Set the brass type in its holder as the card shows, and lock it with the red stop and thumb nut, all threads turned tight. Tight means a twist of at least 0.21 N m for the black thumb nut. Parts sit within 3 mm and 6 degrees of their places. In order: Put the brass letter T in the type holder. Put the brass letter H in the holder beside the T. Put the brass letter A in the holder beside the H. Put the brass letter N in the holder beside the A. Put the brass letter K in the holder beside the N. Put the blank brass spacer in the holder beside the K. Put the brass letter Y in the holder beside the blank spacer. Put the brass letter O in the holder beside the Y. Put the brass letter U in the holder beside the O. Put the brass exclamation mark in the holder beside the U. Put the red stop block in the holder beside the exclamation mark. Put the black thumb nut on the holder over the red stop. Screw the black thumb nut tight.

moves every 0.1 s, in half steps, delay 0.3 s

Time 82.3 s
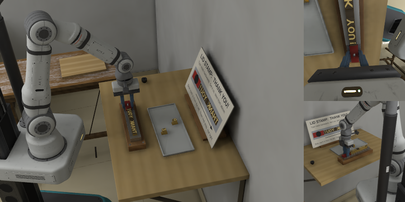C540 R457801598500600500402500481031e393681568

hold
R500482500
R501466506
R508462530500494500500
R519472563500488500500
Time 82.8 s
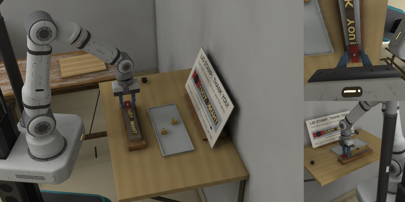C540 R457801599500600500402500481040e393681568

R531488594500484500500
R535498612500482500500
R538508619500480500500
R538514621500478500500
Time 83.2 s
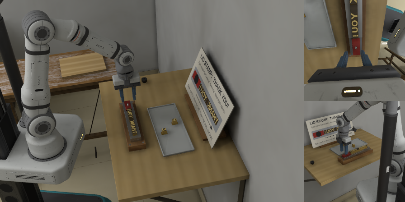C540 R459794605500600500403500477040e392681569

R538520621501478498500
R536526617503480500500
R535530609502480501500
R531532597500482500500
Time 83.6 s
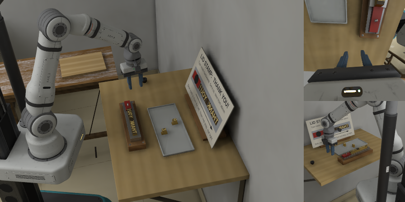C540 R466795628500600499407500464040e403687581

R521528570501488498500
R512522541501494498500
R507512517
hold
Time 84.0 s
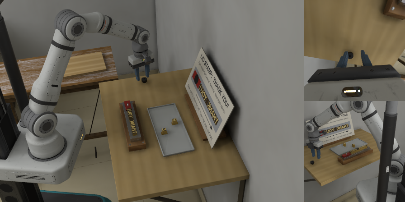C540 R473801651499600499413499451040e414696596

hold
hold
hold
R494506501
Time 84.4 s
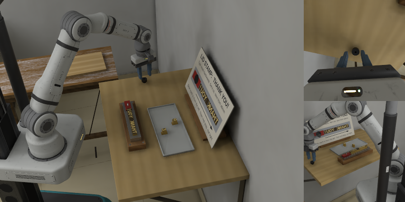C540 R474804657500600499414500448040e416700601

R490512500502502501500
R492520501
R497526500500502500500
R500524500
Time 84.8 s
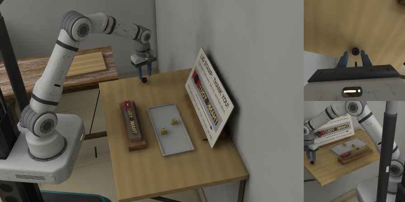C540 R474804657500600500414500449040e416699600

R500518500
R498510499
hold
R500500500
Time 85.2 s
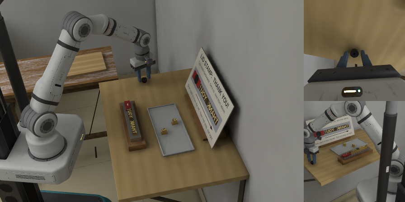C540 R473809657500600500414500450040e417701602

R500498500500500500460
hold
R500500500
hold
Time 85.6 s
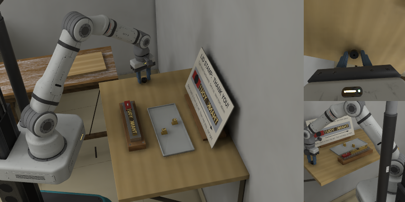C540 R473810657500600500414500450040e418701602

hold
hold
R500482500
R499460494
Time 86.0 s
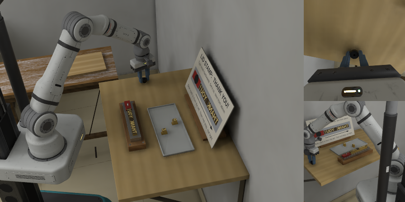C540 R473810657500600500414500450026e418701602

R493432473500498500500
R484418447500496500500
R475426415500494500500
R469446393500494500500
R467468382499494502500
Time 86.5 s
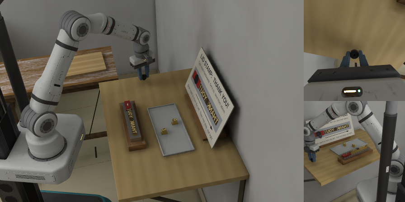C540 R473803655500600500414500449026e415698599

R465480378499492502500
R465492378497492500500
R465498378498492499500
R466506384498492499500
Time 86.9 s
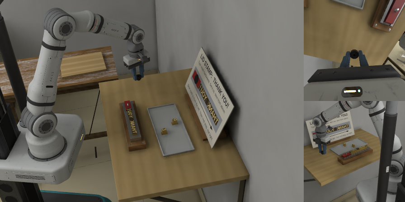C540 R467791635500600501416500446026e404687583

R469512396499494502500
R478514425499496502500
R487512453
R494508478
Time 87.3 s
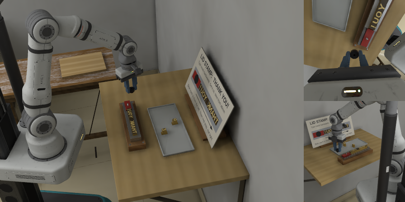C540 R460790610501600501419501441026e393681570

hold
hold
hold
R500504500500460500500
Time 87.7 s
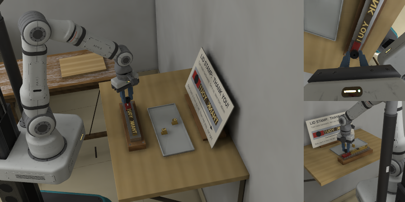C540 R457793599500600500420500440026e389680566

R500506500500422500500
R500508500500400500500
R500506500500394500500
R498506499500392500500
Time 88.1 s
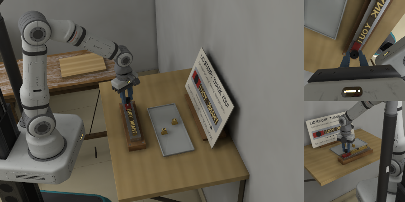C540 R457793599500600500432500426026e389680566

R500504500500398500500
R500506500500430500500
R500508500500466500500
hold
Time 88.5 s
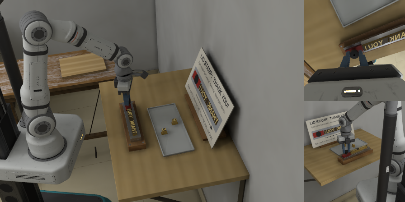C540 R457795599500600500500500400026e390681566

R500502500
hold
hold
R500502500500542500500
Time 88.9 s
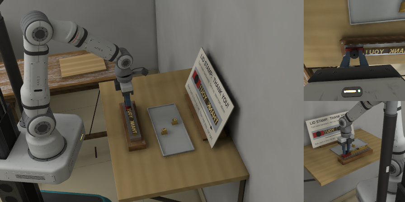C540 R457796599500600500523500403026e390681567

R500502500500584500500
R500502500500612500500
R500502500500622500500
R500502500500626500500
R500502500500626500500
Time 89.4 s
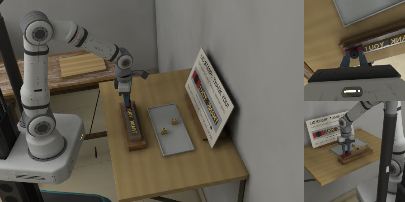C540 R457796599500600500487500401026e390681567

R500502500500628500500
R500502500500628500500
R501502498500628500500
R501502498500628500500
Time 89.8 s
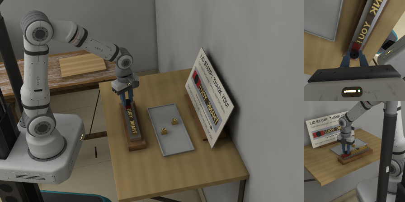C540 R457796599500600500416500446026e390681567

R500502500500628500500
R500502500500628500500
R500502500500628500500
R500502500500628500500
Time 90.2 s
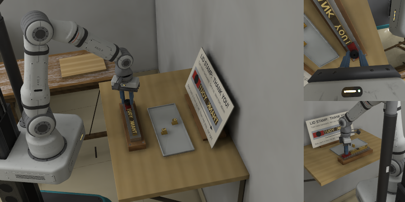C540 R457796599500600500405500532026e391681567

R500502500500628500500
R500502500500628500500
R498502499500628500500
R498502499500628500500
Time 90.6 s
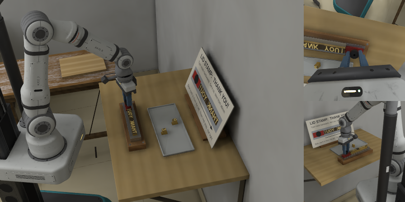C540 R457796599500600500465500594026e391681567

R498502499500628500500
R498502499500628500500
R500502500500628500500
R500502500500628500500
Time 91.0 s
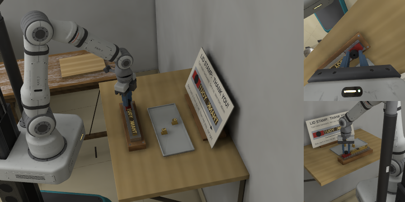C540 R457796599500600500551500586026e391681567

R500502500500626500500
R500502500500626500500
R500502500500628500500
R500502500500624500500
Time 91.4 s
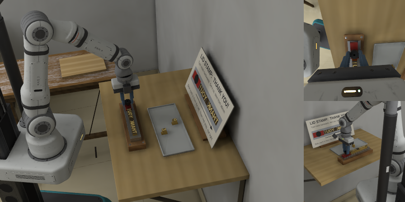C540 R457796598500600500599500514026e391681567

R500502500500598500500
R500502500500568500500
R500502500500536500500
hold
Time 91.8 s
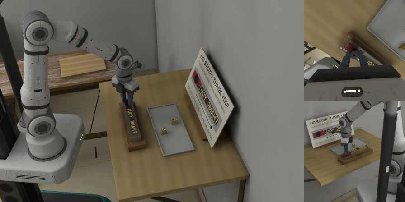C540 R457796599500600500576500435026e391681567

hold
R500502500500502500510
R500502500500502500508
hold
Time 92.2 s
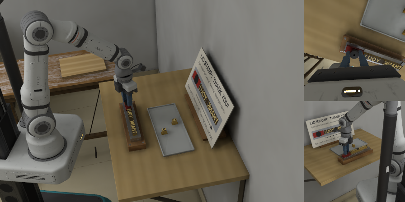C540 R457796599500600500560500420026e391681567

hold
R500500500500492500500
R500496500500452500500
R502496501500408500500
R502496501500384500500
